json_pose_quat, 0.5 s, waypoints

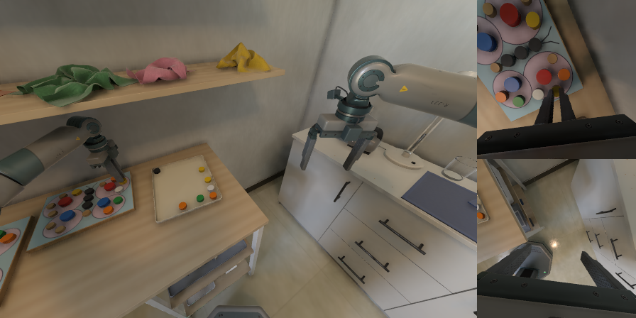R 515 -271 240, 0 0 -100, 0 -100 0, 128. L 628 544 51, -1 0 -100, 98 22 -1, 14. Base. Camera 140 2 585, 76 1 -65, 1 -100 0
{"right": {"position": [0.515, -0.271, 0.240], "rotation": [0.000, 1.000, 0.000, -0.001], "gripper": 0.128}, "left": {"position": [0.628, 0.544, 0.051], "rotation": [0.001, -0.625, -0.781, 0.003], "gripper": 0.014}, "base": [0.000, 0.000, 0.000]}

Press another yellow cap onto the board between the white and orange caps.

{"right": {"position": [0.514, -0.272, 0.240], "rotation": [0.000, 1.000, 0.000, -0.002]}, "left": {"position": [0.627, 0.543, 0.030]}}
